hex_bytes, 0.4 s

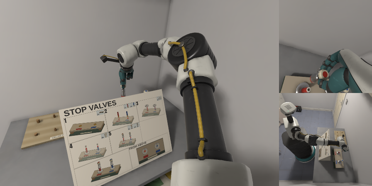R -68 334 684, 0 100 0, -10 0 99, 22, tips 16 28 125, 24 64 126, 6 66 125, -10 42 56, -22 42 51. Base. Head -55 26. Camera 1405, 3 48 87, 100 -7 0

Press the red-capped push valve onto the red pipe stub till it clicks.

7786CF89A807815524EC9800800800800800800800800800800800800800800800800800800800800
